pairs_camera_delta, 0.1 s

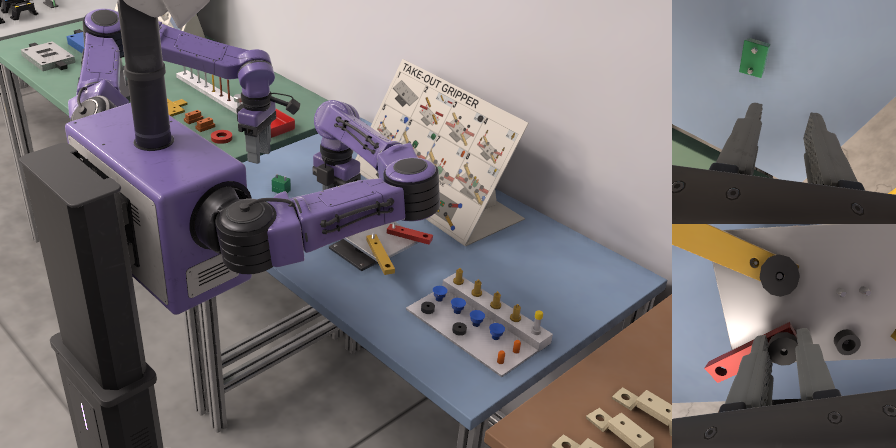R 0 -37 1823, -1 83 56, 75 38 -55, 25. L -180 -167 1971, -1 83 56, -41 51 -75, 40. Base. Camera 1938, 1 -83 -56

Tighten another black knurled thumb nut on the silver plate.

R: position x=+0 y=+0 z=+0 rotation rx=-0.4 ry=+25.9 rz=+17.5 grip=-25 | L: position x=+0 y=+0 z=+0 | base forward=+0 left=+0 turn_left=+0.0
